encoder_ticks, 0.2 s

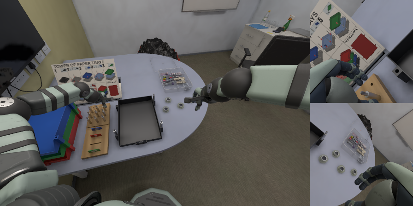R joints 147 20 46 116 46 -2 -5, 503 -98 309, 0 -1 -100, 100 10 0, 30, tips 13 18 105, 20 60 105, 5 61 105, -9 34 55. L joints 107 58 51 85 43 19 -38, 578 429 121, 2 -1 -100, -90 -44 -1, 36, tips 13 -15 104, 20 -64 105, 6 -64 105, -8 -34 55. Torso joints 726. Base. Camera 132 17 707, 65 12 -75, 19 -98 0
3717,2271,2572,3363,2570,2022,1990,30,13,18,105,20,60,105,5,61,105,-9,34,55,3268,2703,2628,3015,2532,2260,1610,36,13,-15,104,20,-64,105,6,-64,105,-8,-34,55,726,0,0,2048

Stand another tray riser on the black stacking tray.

3717,2272,2571,3364,2570,2022,1990,30,13,18,105,20,60,105,5,61,105,-9,34,55,3258,2702,2615,2953,2510,2228,1584,36,12,-15,104,20,-64,105,5,-64,105,-8,-34,55,726,0,0,2048
